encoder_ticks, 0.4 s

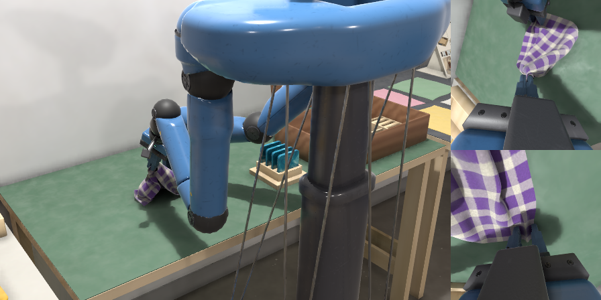R joints -27 35 60 0 -95 -79, 578 41 813, 0 0 -100, 96 27 0, 24. L joints -10 -2 133 -4 -105 -59, 465 167 936, 45 0 -89, -82 -41 -41, 3. Torso joints 654. Base. Camera -880 863 1678, 74 -53 -42, -59 -81 -1
1739,2451,2729,2049,964,1153,24,1938,2026,3562,1997,858,1382,3,654,0,0,2048

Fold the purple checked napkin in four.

1738,2444,2741,2049,961,1153,17,1938,2026,3562,1997,857,1381,4,654,0,0,2048
